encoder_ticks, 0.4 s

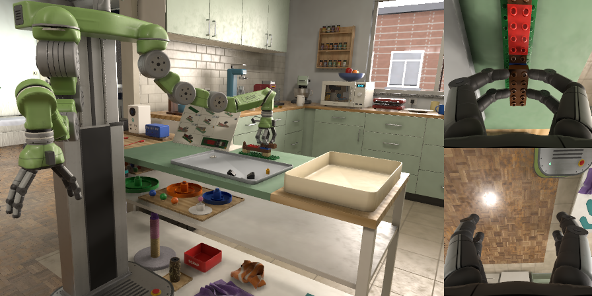R joints 36 -38 88 67 109 161 -17, 352 -397 95, 0 0 -100, 0 100 0, 126, tips 18 -74 147, 18 74 147, -18 74 147, -18 -74 147. L joints 67 46 18 36 137 123 -19, 314 748 67, 1 3 -100, -2 100 2, 26, tips 19 22 129, 18 -20 128, -18 -20 128, -18 22 129. Torso joints 667. Base. Camera 1162 -743 407, -59 78 -21, 79 61 3
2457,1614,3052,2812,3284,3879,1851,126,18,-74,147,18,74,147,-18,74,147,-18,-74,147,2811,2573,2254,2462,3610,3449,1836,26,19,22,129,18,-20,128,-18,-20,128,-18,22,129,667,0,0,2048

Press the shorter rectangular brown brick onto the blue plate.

2457,1612,3058,2809,3282,3881,1850,126,18,-74,147,18,74,147,-18,74,147,-18,-74,147,2811,2564,2273,2461,3592,3479,1819,11,18,14,126,17,-8,124,-19,-7,124,-19,8,123,665,0,0,2048
